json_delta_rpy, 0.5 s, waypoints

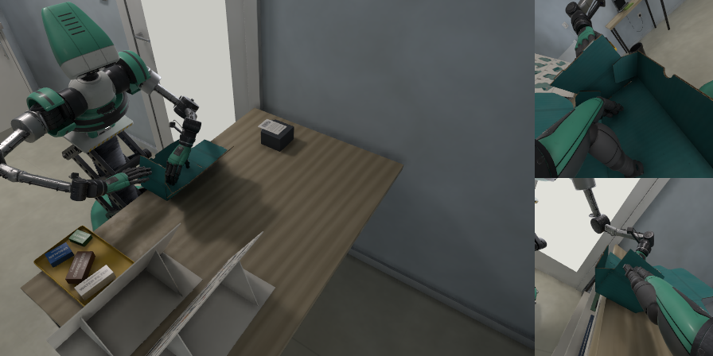R 471 -210 881, 6 37 -93, 14 92 37, 29, tips 55 104 74, 26 143 97, 4 154 101, -17 145 97, -39 121 88. L 514 -1 835, 0 -2 -100, 1 100 -2, 96, tips 16 9 123, 21 -106 124, 4 -107 125, -12 -107 122, -28 -104 102. Base. Camera 1517 -764 1931, -42 59 -69, 82 57 -1

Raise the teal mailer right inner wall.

{"right": {"position": {"x": 0.8, "y": 33.9, "z": -15.4}, "thumb": {"thumb_x": 0.1, "thumb_y": 0.0, "thumb_z": -0.1}, "index": {"index_x": 0.0, "index_y": 0.3, "index_z": -0.4}, "middle": {"middle_x": 1.3, "middle_y": 0.8, "middle_z": 0.2}, "ring": {"ring_x": 0.1, "ring_y": 0.0, "ring_z": -0.1}, "little": {"little_x": -0.4, "little_y": 2.1, "little_z": -3.2}}, "left": {"position": {"x": -0.2, "y": 0.0, "z": -7.9}, "rotation": {"roll": 1.3, "pitch": 0.5, "yaw": 0.1}, "thumb": {"thumb_x": -0.1, "thumb_y": -0.6, "thumb_z": 0.3}, "index": {"index_x": 0.8, "index_y": -0.9, "index_z": -0.3}, "middle": {"middle_x": -1.0, "middle_y": -1.0, "middle_z": 1.0}, "ring": {"ring_x": 0.0, "ring_y": -0.2, "ring_z": -0.1}, "little": {"little_x": 0.5, "little_y": 0.2, "little_z": 0.2}}, "base": {"forward": -0.1, "left": -0.1, "turn_left": 0.0}}
